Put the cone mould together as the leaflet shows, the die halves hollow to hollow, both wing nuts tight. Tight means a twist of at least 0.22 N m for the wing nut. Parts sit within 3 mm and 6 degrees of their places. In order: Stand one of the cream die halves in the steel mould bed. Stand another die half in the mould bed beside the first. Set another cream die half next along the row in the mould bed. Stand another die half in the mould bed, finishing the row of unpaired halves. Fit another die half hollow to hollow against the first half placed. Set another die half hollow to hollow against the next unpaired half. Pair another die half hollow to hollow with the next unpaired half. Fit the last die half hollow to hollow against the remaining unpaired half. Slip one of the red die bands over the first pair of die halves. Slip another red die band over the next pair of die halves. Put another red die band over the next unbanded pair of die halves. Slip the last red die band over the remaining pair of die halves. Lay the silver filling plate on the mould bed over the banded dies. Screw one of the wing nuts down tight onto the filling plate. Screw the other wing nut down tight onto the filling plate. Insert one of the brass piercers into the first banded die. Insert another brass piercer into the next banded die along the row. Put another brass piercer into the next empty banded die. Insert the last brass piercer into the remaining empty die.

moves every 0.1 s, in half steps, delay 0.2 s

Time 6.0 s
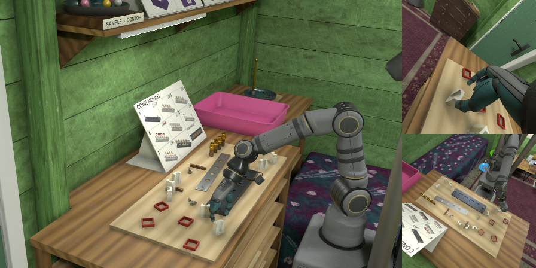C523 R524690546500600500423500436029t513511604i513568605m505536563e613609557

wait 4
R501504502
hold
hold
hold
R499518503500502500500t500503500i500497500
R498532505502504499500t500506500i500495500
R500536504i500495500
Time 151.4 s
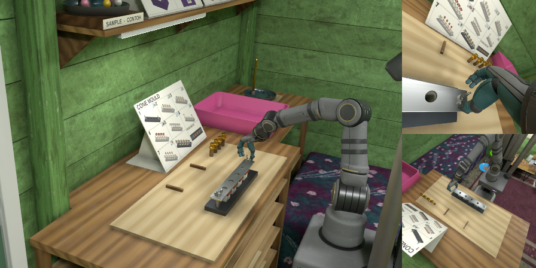C523 R552687648500600501443499582044t506510604i518567605m503567606e626613582

R473502522500486500500t508501501
R483502530500484500500t507504500
R495504531500484500500t506507500
R506504530500486500500t504509500
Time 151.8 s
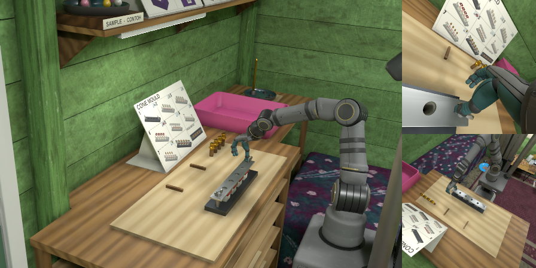C523 R548687651500600500436500577051t513503604i518567605m503567606e627616589

R518504527500486500500t501510500
R527504518500486500500t498510500
R533504508500484500500t495508500
R534504497500484500500t494506500
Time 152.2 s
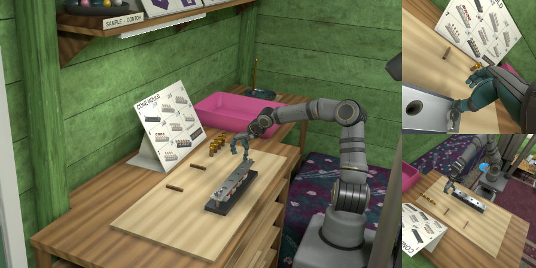C523 R549688655500600500430500571045t519509604i518567605m503567606e629618593

R533504486500484500500t492503500
R526504476500484500500t491498500
R517504467500484500500t492494500
R502504463500484500500t494491500
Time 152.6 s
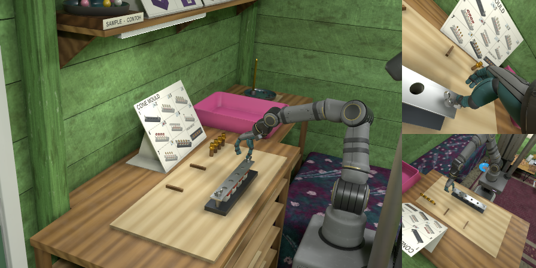C523 R553687654500600501424499565033t516521604i518567605m503567606e634619594

R492504464500484500500t497490500
R480504468499484498500t500490501
R473504475499486498500t503492501
R466504485500486500500t505494501
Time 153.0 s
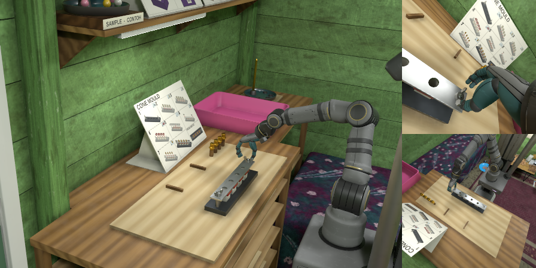C523 R554687649500600501418499557040t507514604i518567605m503567606e638618592

R463504498498486501500t507497500
R467504509498484501500t508500500
R471504518500484500500t508503500
R481502525500486500500t506507500
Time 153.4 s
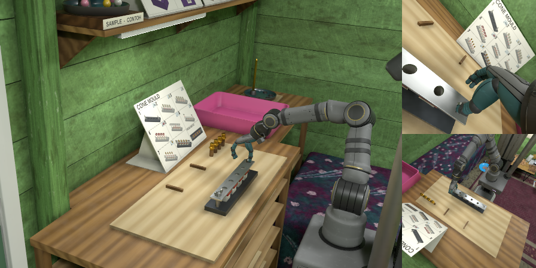C523 R548688647500600500412500548050t510504604i518567605m503567606e636621596

R490504529500486500500t504509500e503536539
R504504531500486500500t501510500
R515504531501484502500t498510500
R527504523501484502500t496509500
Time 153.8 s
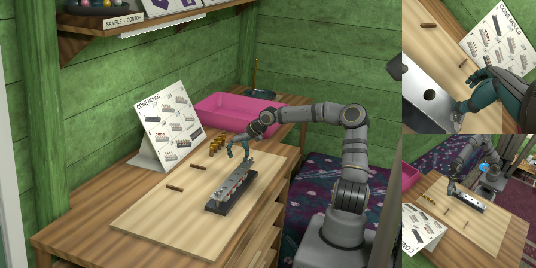C523 R546688651500600500408500540047t518507604i518567605m503567606e637627603

R531504514500484500500t494507500
R534504501502484499500t492504500
R533504491502484499500t491499500
R529504477500484500500t492495501
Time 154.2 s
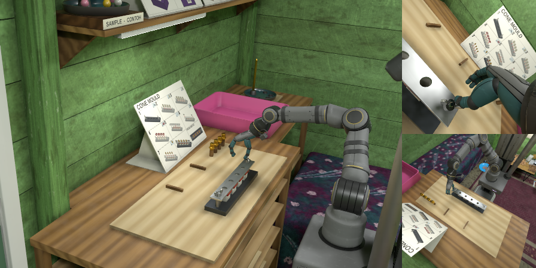C523 R549688653500600500406500533036t519518604i518567605m503567606e640630605

R520504468500486500500t494492501
R509504464500486500500t497491501
R498504463499484498500t500491500
R483504466497484499500t502492500
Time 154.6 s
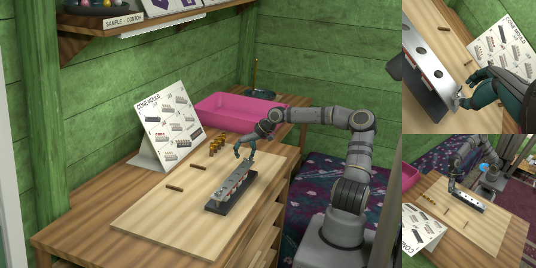C523 R554688648500600501403500523038t508517604i518567605m503567606e646631604

R479504475498486501500t504493500
R503500492500490500500t506496500
R529496508t507499501
R534496515t507502501
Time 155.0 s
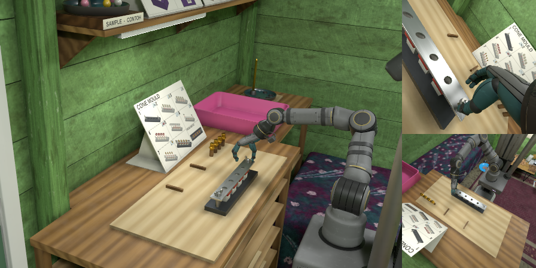C523 R552688644500600500401500514047t508507604i518567605m503567606e646632605

Rt502503500
R506502504t500504500
hold
R500502500
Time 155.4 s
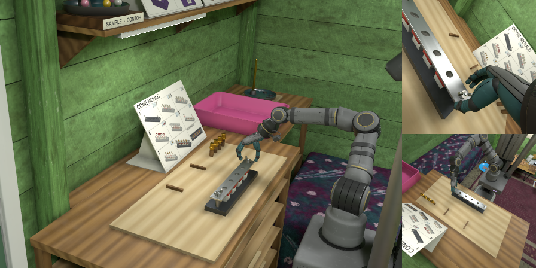C523 R556687646500600500401500514045t514509605i518567605m503567606e649632604

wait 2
Rt500505500i500495501m500495500
hold
Rt500501500i500499500m500499500
Rt500508499i500495499m500497499
Rt500502500m500497500
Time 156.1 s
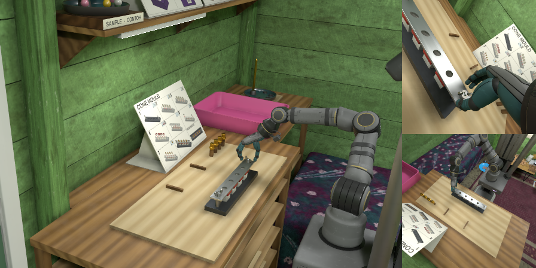C523 R556687646500600501401500514035t513515605i518563606m503563606e649632604

Rt500504500i500495500m500495500
Rt500504500i500496500m500495500
Ri500496500m500495500
Rt500504500
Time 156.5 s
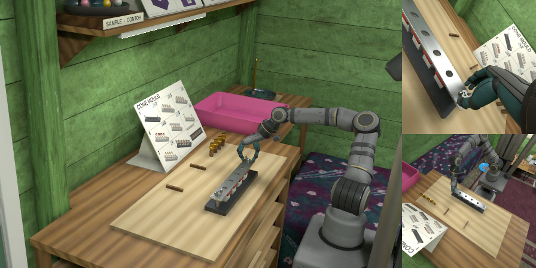C523 R556687646500600501401500514029t513518604i518559605m503560605e649632604

Rt500511497i500493498m500496498
Rt500501500i500499500m500499500
Rt500506498i500497499m500498499
R500502500500524500500t501513496i499493498m500495499
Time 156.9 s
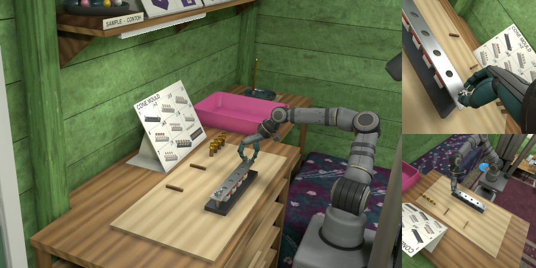C523 R556687646500600501401500514015t513526603i518553604m503554604e649632604

R498502501500566500500t502518494i499489497m500494498
R496504500500606500500t500495502i500504502m500502501
R496508500500626500500t500490503m500504502e379384361
R496508502500634500500t501485504m500505502e363414368
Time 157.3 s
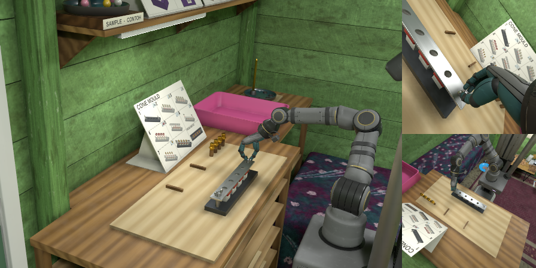C523 R556687646500600500404500527004t512532602i517547603m503552604e647628600

R496504502501634502500t503488503e385454409
R498494505504636503500t503493501i500501500m500501500
R500492509505636502500
R502496508504628500500t501499500m500498499
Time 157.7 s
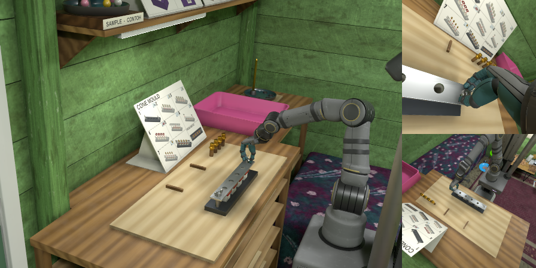C523 R555688646501600498458502591024t512520605i518555606m504558606e624611578

R502498508504616498500t501502500m500497499
R503500505504604498500t501504500m499496499
R504500503502598499500t501506499m499495498e446544555
R505502502502594499500t502508499
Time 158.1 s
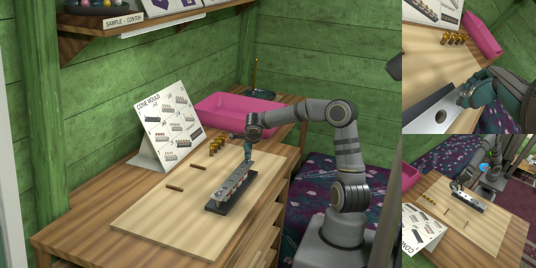C523 R555687647499600499530501595028t513516606i517555606m504559606e614616587

R505502502499594498500t502510498m499494497
R506502499499594498500t503511498
R508502498499594498500t503512498m499492497
R509500496499584498500t502510498i500498500m499495498
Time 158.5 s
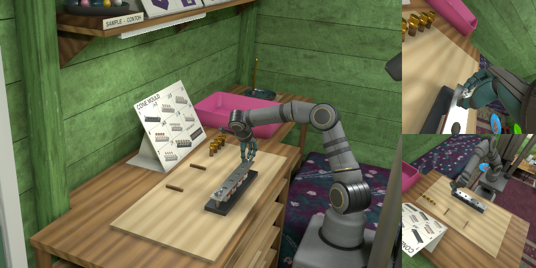C523 R555687648499600501576500565028t512516605i517555606m504559606e604625595

R505500491499564498500t500507498i500496499
R503500488497546499500t498499500i500500499m499497499
R501500488498534501500t498497501i500502500m498496499
R501502488498532501500
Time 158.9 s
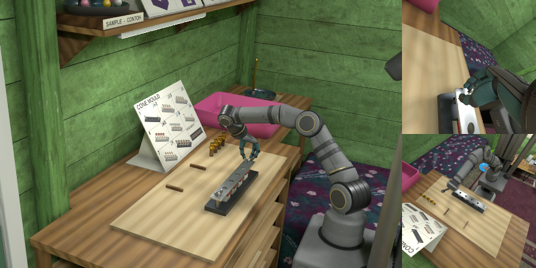C523 R556687649500600501597500524016t514527603i517553605m506558606e597633599

R501502497500492500500m497494499
Rt500499500m496493498
hold
Rm497493497
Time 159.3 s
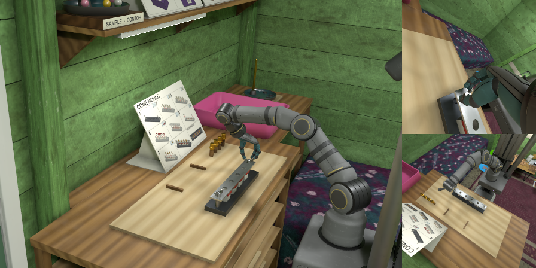C523 R556687650500600502599499516020t513524604i517555605m506558606e596633599

hold
R497494493498498501500t500495500i500505500m497499498
R496476495496492500500t500490500i500510500m497506498
R496464495494478501500t500489500i500511500m497509498
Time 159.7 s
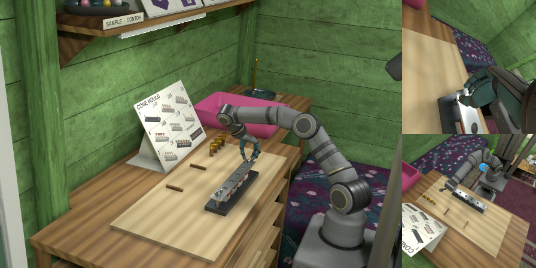C523 R557687650500600502598499520020t513523604i517555605m503556606e597633599

R498468492494454501500m498509498
R499484489496432502500m499508499
R500498491498420501500m502504501e557442466
R499502489498416501500m503501502e560444462
